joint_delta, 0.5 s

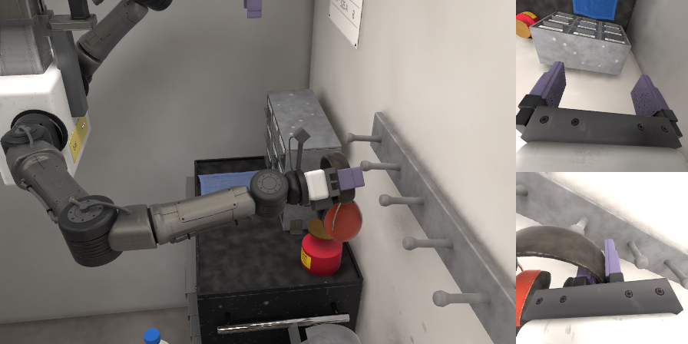R joints 92 63 -86 74 -159 5 -149, 734 -507 462, 99 10 7, 4 -80 60, 11. L joints 135 3 -135 33 -34 110 -159, 605 142 619, 0 0 -100, 0 100 0, 94. Torso joints 510. Base. Camera 456 -1242 983, 10 83 -55, 99 -12 0

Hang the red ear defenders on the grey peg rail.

R506393479313502400500489 B500500500
